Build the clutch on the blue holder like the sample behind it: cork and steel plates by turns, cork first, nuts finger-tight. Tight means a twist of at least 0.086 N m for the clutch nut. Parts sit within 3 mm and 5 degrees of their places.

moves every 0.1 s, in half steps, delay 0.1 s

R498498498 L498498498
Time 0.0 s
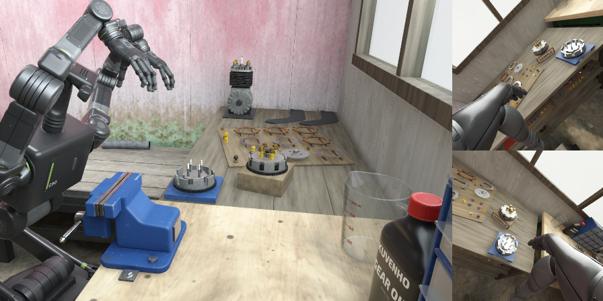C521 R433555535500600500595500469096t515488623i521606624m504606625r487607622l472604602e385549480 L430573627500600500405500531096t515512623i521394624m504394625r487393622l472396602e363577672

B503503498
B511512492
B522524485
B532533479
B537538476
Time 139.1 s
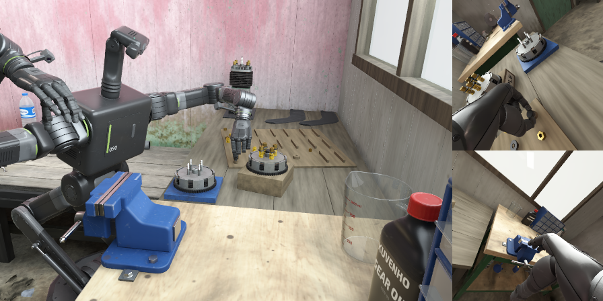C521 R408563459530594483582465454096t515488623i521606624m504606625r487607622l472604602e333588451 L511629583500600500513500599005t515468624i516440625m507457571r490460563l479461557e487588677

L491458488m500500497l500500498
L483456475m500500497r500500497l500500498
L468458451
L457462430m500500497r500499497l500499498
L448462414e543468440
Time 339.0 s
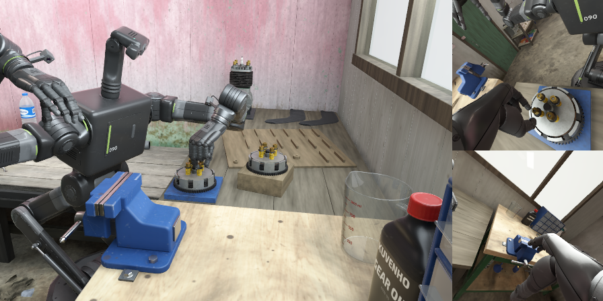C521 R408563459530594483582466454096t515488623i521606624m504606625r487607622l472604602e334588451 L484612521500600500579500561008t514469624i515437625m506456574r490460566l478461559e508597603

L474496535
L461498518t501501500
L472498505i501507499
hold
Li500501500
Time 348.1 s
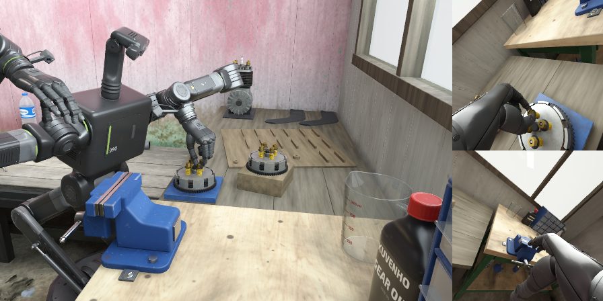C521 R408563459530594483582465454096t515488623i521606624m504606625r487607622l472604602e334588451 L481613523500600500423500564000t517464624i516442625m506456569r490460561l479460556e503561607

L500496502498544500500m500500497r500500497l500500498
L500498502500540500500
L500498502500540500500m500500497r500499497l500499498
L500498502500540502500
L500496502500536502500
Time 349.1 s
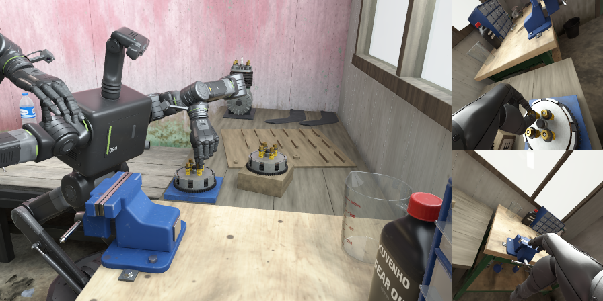C521 R408563459530594483582465454096t515488623i521606624m504606625r487607622l472604602e334588451 L481613523500600500467500594000t517464624i516442625m507455562r490458556l478459551e507570618

L500496502500518500500
L498498502500528500500
L498498502500536500500
L500498502500540500500
L500496502500542500500
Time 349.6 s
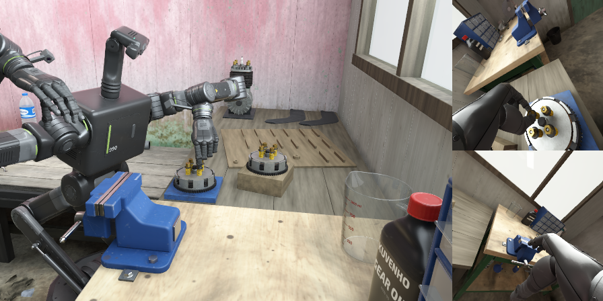C521 R408563459530594483582465454096t515488623i521606624m504606625r487607622l472604602e334588451 L481613523500600500491500600000t517464624i516442625m507455562r490457556l478459551e508574620

L498496502500542500500
L498498502500542500500e504518498
L498498502500540502500
L498496502500536502500t499466482
L498496502500528500500
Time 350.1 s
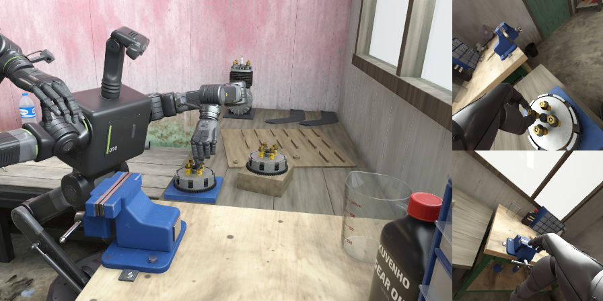C521 R408563459530594483582465454096t515488623i521606624m504606625r487607622l472604602e334588451 L481613522500600500524500597000t518464624i516442625m507455562r490457556l478459551e509579619

L498498502498520500500
L498498502500514500500
L498496502500514500500
L498498502500514500500
L498498502500514500500
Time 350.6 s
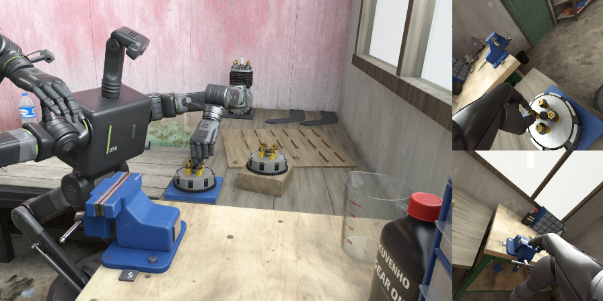C521 R408563459530594483582465454096t515488623i521606624m504606625r487607622l472604602e334588451 L481613522500600500537500593000t517464624i516442625m507455562r490457556l478459551e509581618

L498496502500514500500
L498496502500514500500t499466482
L498498502500496500500i507536479
hold
hold
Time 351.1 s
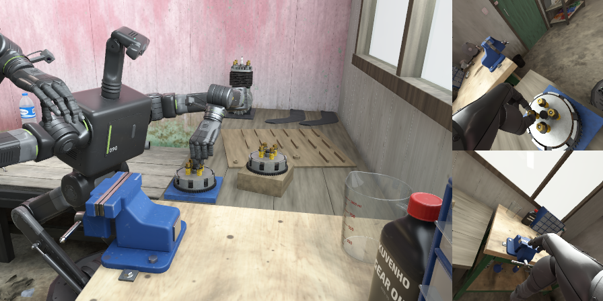C521 R408563459530594483582465454096t515488623i521606624m504606625r487607622l472604602e334588451 L481613522500600500540500592000t517464624i516442625m507455562r490457556l478459551e509582617

hold
L500498502
Lt499480492i504521491
L500496502t500498499i500502499
Lt500501500i500499500
L500494502t500501500i500499500
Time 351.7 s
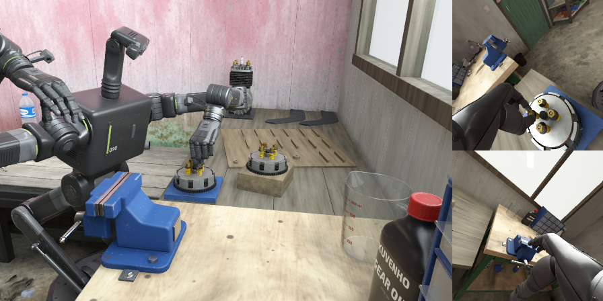C521 R408563459530594483582465454096t515488623i521606624m504606625r487607622l472604602e334588451 L481613522500600500540500592002t517465624i516441625m507455562r490457556l478459551e509582617

Lt499501500i500499500
Lt500502500i500498500
L498488504500496500500t500502499i500497499
L496474506500486500500i500498500
L493466512500468500500t499502500i500499500m500501504r500501504l500500502
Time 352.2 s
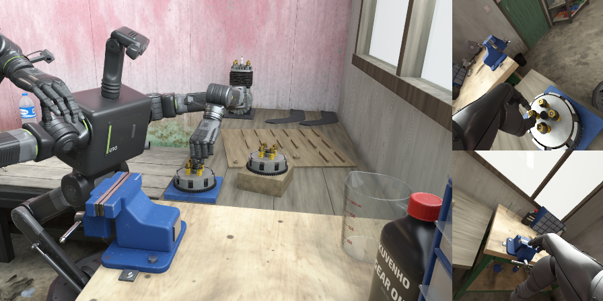C521 R408563459530594483582465454096t515488623i521606624m504606625r487607622l472604602e334588451 L481611522500600500538500592006t517468624i516438625m507455562r490457556l478459551e509580618

L487476519500444500500l500501503
L481490525500424500500t499501501m500501508r500502507l501502506
L479496527500416500500m500499505l500501503e485438523
L481496527498412500500i499500500m500500503r500499503
L481496527500412500500t499500500m500500502r500500502l500500502
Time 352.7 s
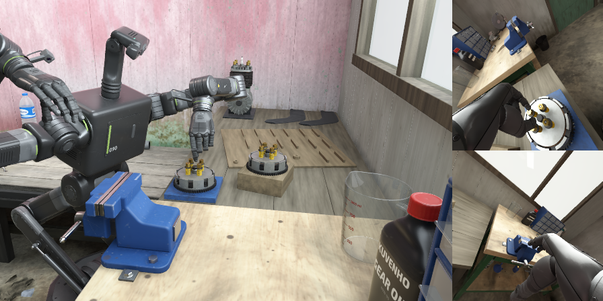C521 R408563459530594483582465454096t515488623i521606624m504606625r487607622l472604602e334588451 L478607527500600500485500599008t516470624i516437625m507456570r490459563l478460556e506567623

L481498525500414500500m499500502r500500502
L483500523500420500500m499500502
L485510519500434500500m500500502r500501501l500500502e480456457
L491524512500460500500m500500502r500501501
L492528502500484500500m500500502l501500501
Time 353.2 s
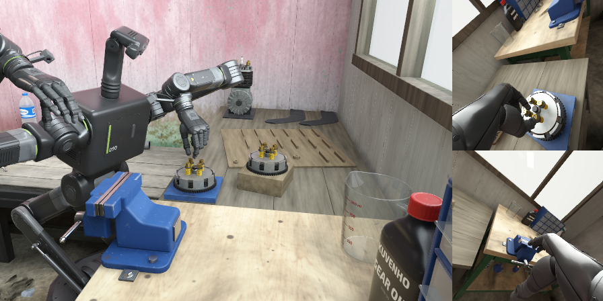C521 R408563459530594483582465454096t515488623i521606624m504606625r487607622l472604602e334588451 L474609532500600500428500569008t515470624i515437625m506457573r490460565l478460559e502556614

L485516489500496500500
L489504482
L511498483
L530498499
L533500525
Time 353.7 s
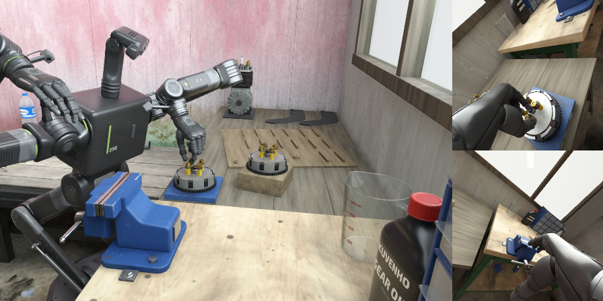C521 R408563459530594483582465454096t515488623i521606624m504606625r487607622l472604602e334588451 L474612529500600500426500567009t516471624i515437625m506457574r490460566l479460559e502558611

L520498541
L498500546t493494499
L475498531t495493499
L462498508t499498500e489480476
L463498482t501500500i500499500e486478457
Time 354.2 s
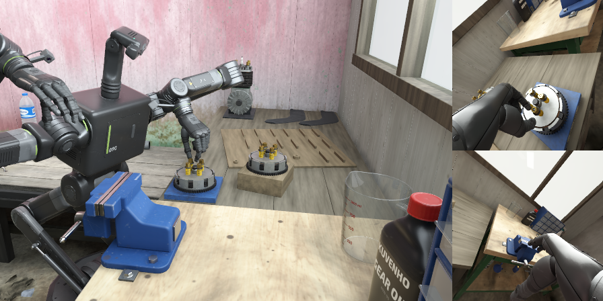C521 R408563459530594483582465454096t515488623i521606624m504606625r487607622l472604602e334587451 L474612536500600500425500567006t514469624i515437625m506457574r490460566l479460559e502557616

L482498465i500501500
L501498470t501501500i501507499
L516496495i501506499
L519498515i500501500
hold
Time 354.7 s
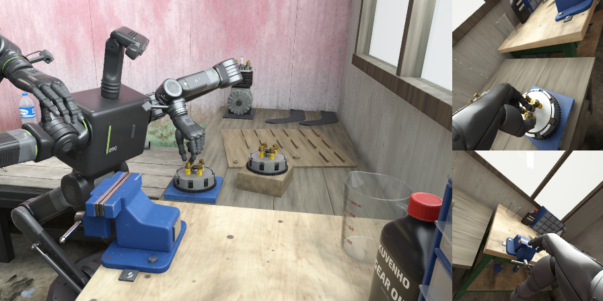C521 R408563459530594483582465454096t515488623i521606624m504606625r487607622l472604602e334587451 L472612531500600500426500567007t515469624i516438625m506457574r490460566l479460559e502557613

hold
hold
L498500502500542500500
L498500502500578500500
L502500506498566500500
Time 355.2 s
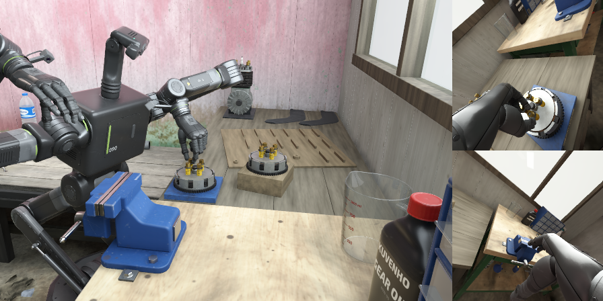C521 R407563458530594483582465454096t515488623i521606624m504606625r487607622l472604602e334588451 L473612532500600501438499578008t515470624i515437626m506457574r490460566l479460559e504562619

hold
hold
L496498500
hold
L500498504500500500500t500495500i500506500
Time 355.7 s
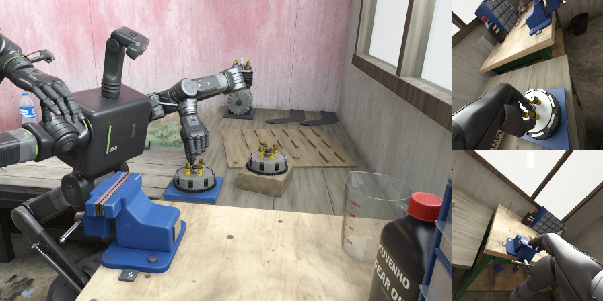C521 R408563459530594483582465454096t515488623i521606624m504606625r487607622l472604602e334588451 L473612532500600500456500590008t515470624i515437626m506457574r490460566l479460559e505565622

L500498504
L500498502500502500500t500495500i501506500
Li500502499
L498498502500502500500t502486495i503515494m500500499r500500499l500500499
L498498502500502500500t503472488i505528487m500500497r500500497l500500497
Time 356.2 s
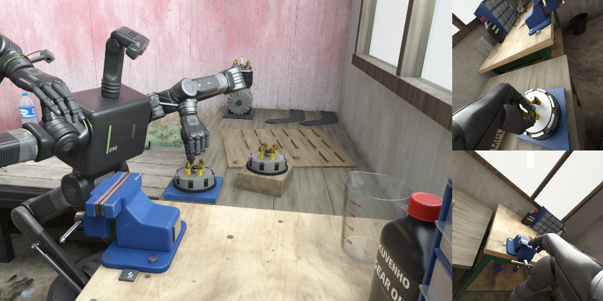C521 R408563459530594483582465454096t515488623i521606624m504606625r487607622l472604602e334588451 L473612532500600500457500590002t515466625i516441626m506457574r490460566l479460559e505565622

L498498502500506500500t505463480i508537478
L498498502500512500500i507536479m500500497r500500497e500500508
L500498502498520500500i507536479m500500497r500500497l501499498
L500498502498526500500m500500497l501499498
L500498502500530500500m500500497r500500497l500499498
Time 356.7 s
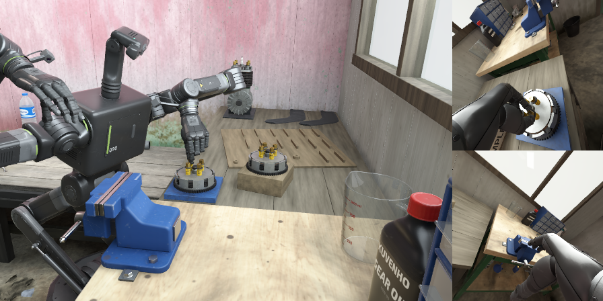C521 R408563459530594483582465454096t515488623i521606624m504606625r487607622l472604602e334588451 L473613532500600500466500594000t515464624i516443625m506456570r490460561l479460555e506567625

L500498502500532500500
L500498502500532500500m500500497r500499497l500500498
L500498502500532500500
L500498502500534500500m500500497l500499498
L500498502500534500500m500500497r499499498
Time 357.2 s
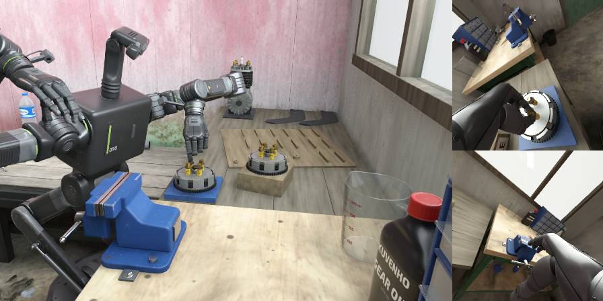C521 R408563459530594483582465454096t515488623i521606624m504606625r487607622l472604602e334588451 L473613532500600500493500600000t516464624i516443625m506456566r490459558l479459553e507572628

L500498502500532500500
L500498502500532500500e502512500
L500498502500532500500m500499499r500498499l500500499
L498498502500534500500
L498498502500534500500
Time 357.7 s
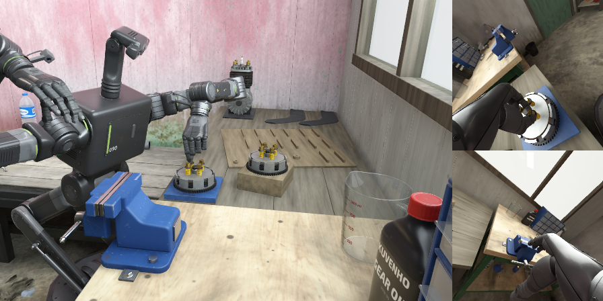C521 R408563459530594483582465454096t515488623i521606624m504606625r487607622l472604602e334588451 L474613532500600500520500598000t519464624i516443625m507456563r490458556l478458551e508576628

L498498502500534500500t500465482
L498498502500532500500
L498498502500532500500
L498498502500528500500
L498498502500520500500
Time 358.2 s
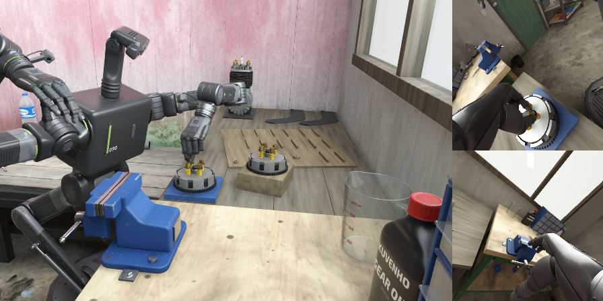C521 R408563459530594483582465454096t515488623i521606624m504606625r487607622l472604602e334588451 L474613532500600500547500588000t519464624i516443625m507455563r490457556l478458551e509580625

L498498502500514500500
L498498502500512500500t499465481i508537478
L498498502500512500500
L498498502500510500500
L498498502500510500500
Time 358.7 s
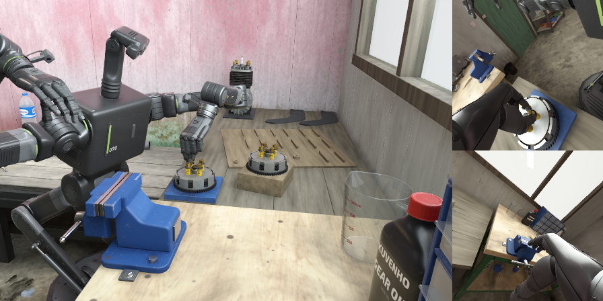C521 R408563459530594483582465454096t515488623i521606624m504606625r487607622l472604602e334588451 L474613532500600500557500582000t519464624i516443625m507455563r490457556l478458551e509582623

L498498502500512500500e500496492
L498498502500512500500
L498498502500512500500t498465481
L498498502500510500500
L498498502500510500500
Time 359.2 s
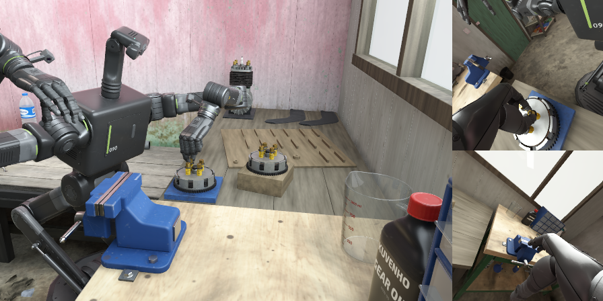C521 R408563459530594483582465454096t515488623i521606624m504606625r487607622l472604602e334588451 L474613532500600500564500576000t518464624i516443625m507455563r490457556l478458551e509582622

L500498502500512500500
L500498502500512500500
L500498502500512500500
L498498502500510500500
L498498502500510500500
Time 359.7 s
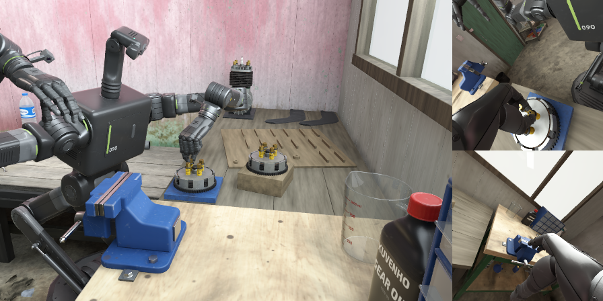C521 R408563459530594483582465454096t515488623i521606624m504606625r487607622l472604602e334588451 L474613532500600500571500570000t517464624i516443625m507455563r490457556l478458551e510583620

L498498502500512500500
L498498502500516500500
L498498502500524500500
L498498502500526500500t498465482
L498498502500520500500
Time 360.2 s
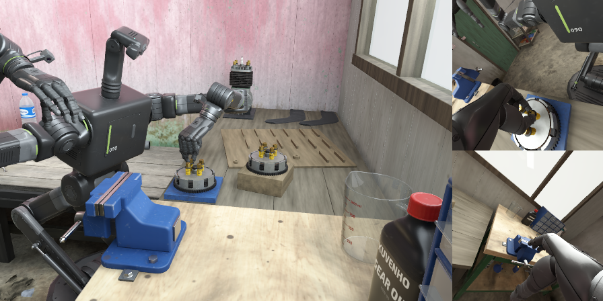C521 R408563459530594483582465454096t515488623i521606624m504606625r487607622l472604602e334588451 L473613532500600500579500561000t517464624i516443625m507455563r490457556l478458551e510585617

L500498502500514500500
L500498502500512500500
L498498500500512500500
L500498502500498500500
hold
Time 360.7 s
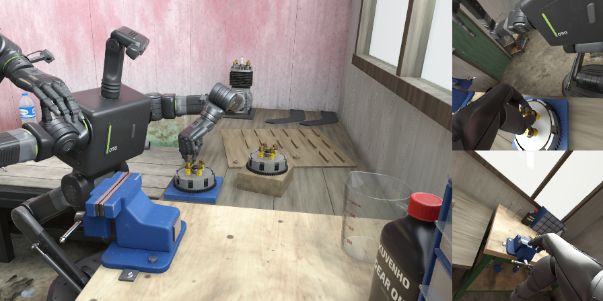C521 R408563459530594483582465454096t515488623i521606624m504606625r487607622l472604602e334588451 L473613532500600500587500550000t517464624i516443625m507455563r490457556l478458551e510586614

hold
hold
L500498502
Lt499473488i506529485
Lt499490497i502511497
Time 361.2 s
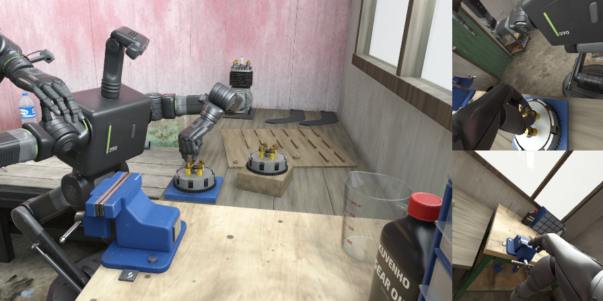C521 R408563459530594483582465454096t515488623i521606624m504606625r487607622l472604602e334588451 L473613532499600500585500553000t516464624i516443625m507455563r490457556l478458551e510586615

L500496502t500501500i500499500
Lt500501500i500499500
L500496502t500502499i500499499
Li500499499
L498492502500498500500t500504500i499497500
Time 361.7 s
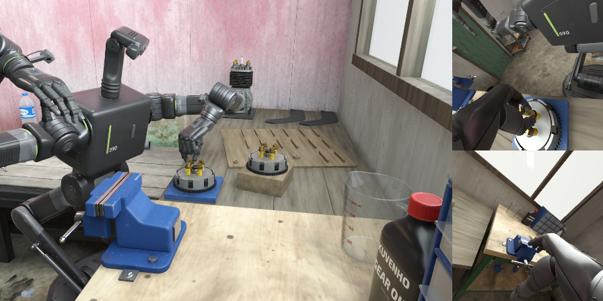C521 R408563459530594483582465454096t515488623i521606624m504606625r487607622l472604602e334588451 L474612532500600500585500553004t516467624i516440626m507455563r490457556l478458551e510586615

L498478500500486500500t500503500i499496500
L498466498500470500500i500498500m500500502r500501501l500501501
L498472492500442500500t499501500r500501502
L497486486500418500500m500501507r500502506l501502505e494454540
L497496484498404498500t499500501m500501504r500501504l501501504
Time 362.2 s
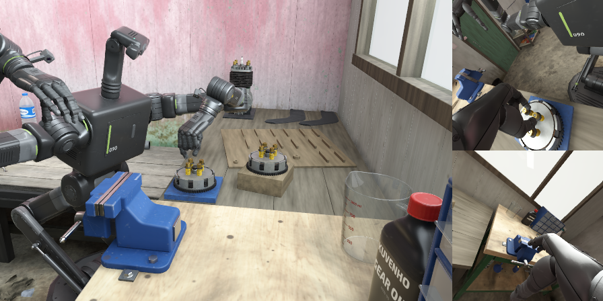C521 R408563459530594483582465454096t515488623i521606624m504606625r487607622l472604602e334588451 L473608531500600500567500574009t516470624i516437625m507455564r490458557l478459552e509580619

L497496484498400498500m500501507r500503504l501501506
L495498484498400500500m500500505r500502503
L495496482498402502500m500500505r500501503l500501503
L495496482500402502500r500500502e477426467
L497500484500410500500r500500502l500500501e472428451
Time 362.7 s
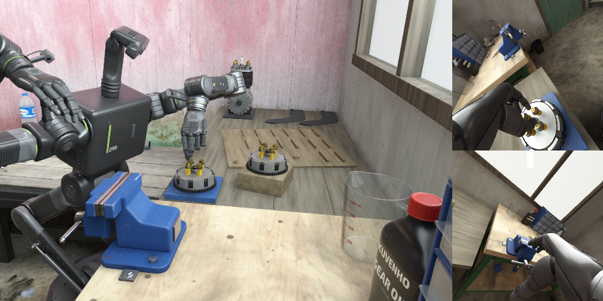C521 R408563459530594483582465454096t515488623i521606624m504606625r487607622l472604602e334588451 L473607526500600500490500599008t515470625i516437625m507457573r490461564l478461559e505563620

L498516490500438500500r500499502e482460457
L496530494498464500500
L488526495
L481512489
L497500482
